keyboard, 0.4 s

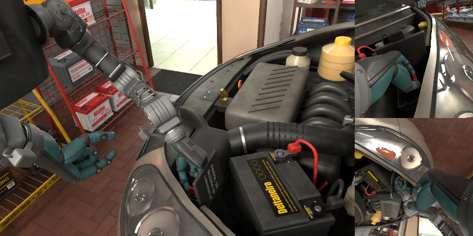R -166 348 413, 72 16 67, -19 98 -3, 17, tips 15 25 124, 16 69 125, 7 43 74, -10 40 66. L -19 605 520, -6 95 -31, -87 10 48, 11, tips 16 -32 124, 15 -70 125, 6 -45 63, -10 -43 56. Camera 1367, -6 58 81, 100 10 0

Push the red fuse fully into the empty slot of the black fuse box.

L> a1 f8 s1 x11
